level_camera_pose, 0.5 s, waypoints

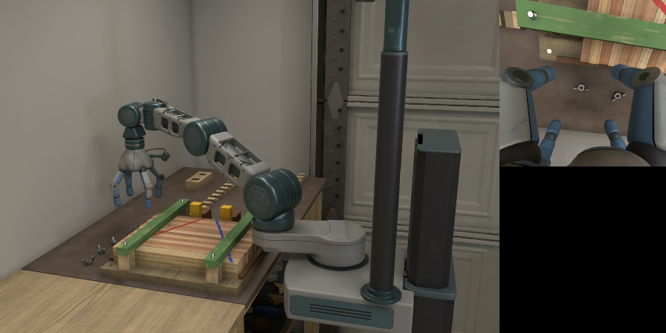R -356 556 1623, 0 100 0, -82 0 -57, 115, tips 0 -66 158, 70 0 158, 0 68 158, -68 0 158. Base. Camera 679, 0 27 96, 100 1 0
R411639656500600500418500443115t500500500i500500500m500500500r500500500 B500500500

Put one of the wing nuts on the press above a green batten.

R408647657500600500415500448074t500522500i480500500m500479500r521500500
